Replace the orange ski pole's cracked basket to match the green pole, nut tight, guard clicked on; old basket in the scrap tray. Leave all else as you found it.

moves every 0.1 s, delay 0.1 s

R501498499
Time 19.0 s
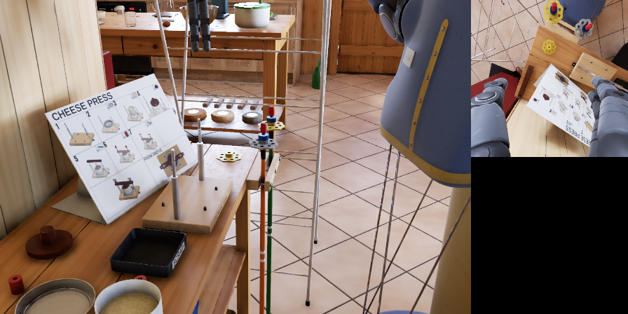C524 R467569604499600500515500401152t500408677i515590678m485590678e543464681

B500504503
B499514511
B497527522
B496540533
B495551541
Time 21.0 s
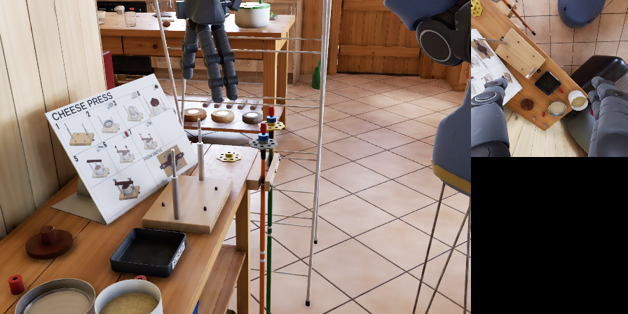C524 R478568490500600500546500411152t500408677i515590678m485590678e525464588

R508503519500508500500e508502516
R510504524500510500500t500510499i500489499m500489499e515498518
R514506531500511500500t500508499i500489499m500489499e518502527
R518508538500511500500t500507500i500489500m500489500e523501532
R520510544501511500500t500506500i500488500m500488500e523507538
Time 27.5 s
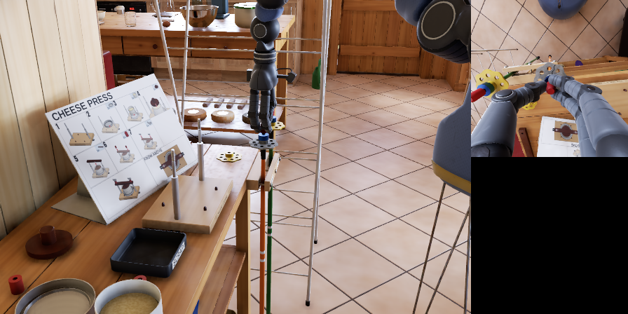C524 R512624574500600500462500408002t500485676i515507676m485513678e574493652

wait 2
R501496499t500515493i500494497m500486494
R501493499t500517493i500493497m500485494
R501491499t500518492i500492497m500484493
R501490499
R501493499m500483492
R501494499t500511495i500497499m500487494
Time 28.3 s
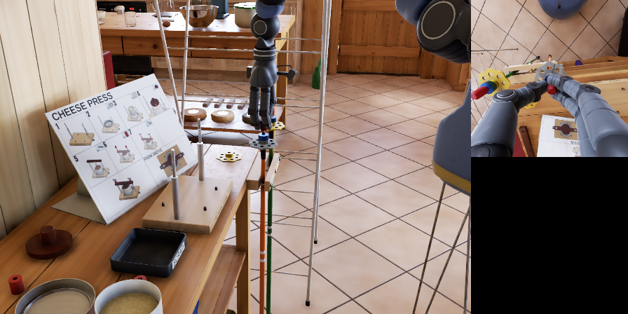C524 R512621574500600500462500408000t500487675i515505676m485513678e575492652

Ri500498499
hold
hold
R502503500t500508497i500499500m500490496
R502507500t500505498i500500501m500493497
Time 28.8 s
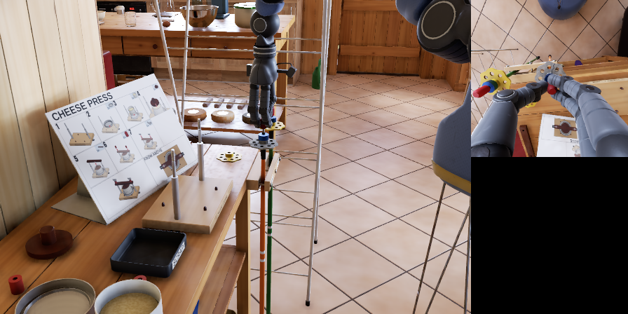C524 R512620574500600500462500408000t500487675i515506676m485513678e575491652

Rt500502499i500499500m500497499
R501501500t500499500i500500499m500501500
Rt500498500i500502500m500502500
Rt500497500i500504500m500503500
Rt500496499i500506500m500503499
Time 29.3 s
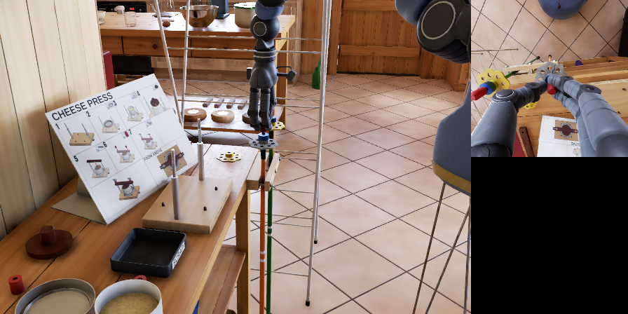C524 R512623575500600500462500408003t500485676i515506676m485515679e574493652

Rt500494500i500514501m500506499
Ri500517502
Rt500497501i500517502m500505500
Rt500498501i500507501m500501500
Rt500502501i500497501m500497501
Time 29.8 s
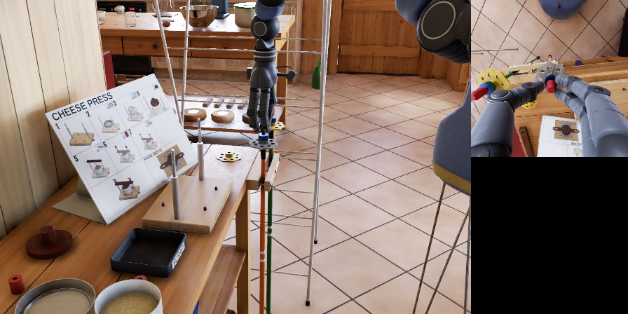C524 R512623575500600500462500408020t500479676i515522678m485522678e574492652

Rt500504500i500496500m500496500
Rt500505500i500495500m500495500
Rt500505500i500495500m500494500
Rt500505500i500495500
Rt500505500i500495500m500495500
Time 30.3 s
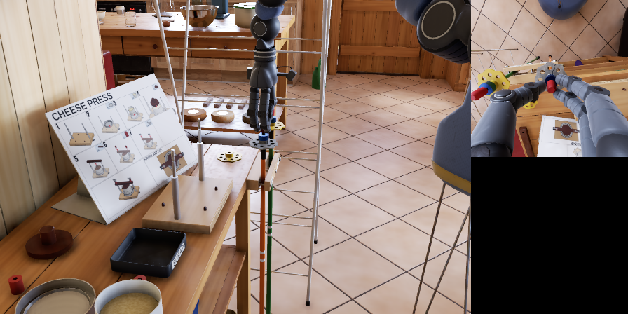C524 R512623575500600500462500408013t500483677i515520678m485517678e574492652

Rt500499500i500495500m500499500
Rt500499500i500495500
Ri500495500m500500499
Ri500495500
Rt500502499i500499499m500498499
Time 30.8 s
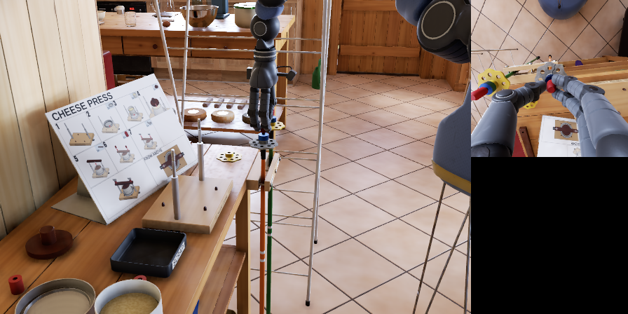C524 R512622575500600500462500408008t500483677i515513678m485516679e574492652

Rt500505498i500498499m500496499
R501496499500501501500t500506498m500495499
R501486499500503501500t500504498m500496499
R501475501500504500500t500503499m500497499
R495472507500507500500
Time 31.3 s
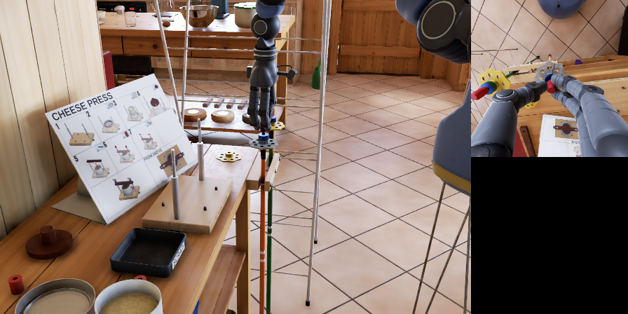C524 R512621575499600500460500408006t500485676i515512678m485515678e576491652

R487477515500510500500
R477490527500511500500i500498499
R470503536500511500500
R466512540500511500500
R465516541501511500500i500498499
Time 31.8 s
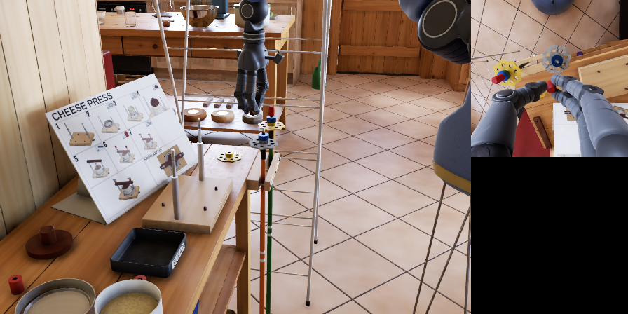C524 R503613585500600500446499416006t500485676i515512678m485515678e581487652

R466519540501511500500t500504499i500497499m500496499
R467520539501511501500
R467522539501511502500e484516502
R468525538501511501500
R469529537501511501500
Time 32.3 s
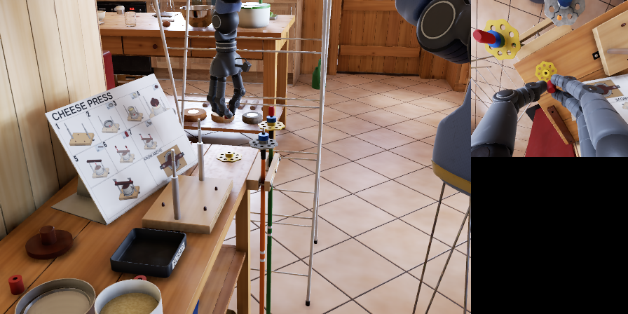C524 R485624606500600499430500428005t500485677i515512678m485515678e574494653

R471533533501511501500
R476539529501511501500
R481542523501511501500
R488541514501511501500
R495536506501511501500
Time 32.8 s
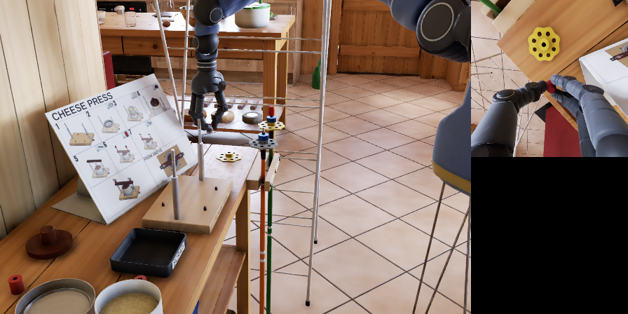C524 R470642623501600499417500444005t500485677i515511678m485515678e564508655

R500527501501510502500
R501518499501509501500
R502511499501507501500
R502509499t500503499i500498499m500497499
R501505500500502501500
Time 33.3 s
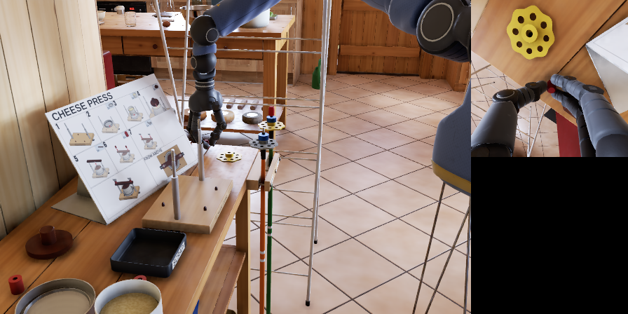C524 R469656624500600500409500459005t500485677i515511678m485515678e560517656

R501503499500501500500t500502499i500499499m500498499
R501502499t500501500i500499500m500499500
Rt500499500i500501500m500501500
Rt500497500i500502500m500503500
Rt500496500i500504500m500505500
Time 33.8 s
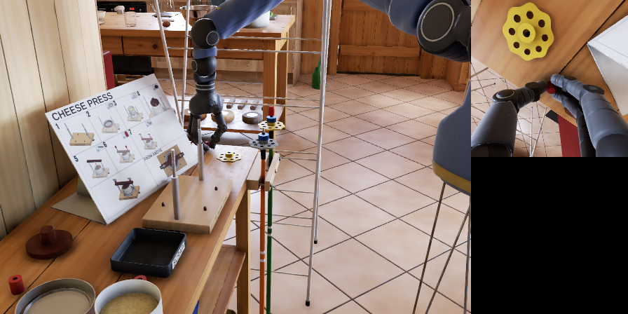C524 R469658624500600500408500460005t500485677i515512678m485514678e560518656

R501501500t500494500i500505500m500506500
Rt500486501i500514501m500513501
Rt500485501i500516501m500514501
Rt500486501i500516501m500514501
Rt500490501i500512501m500510501
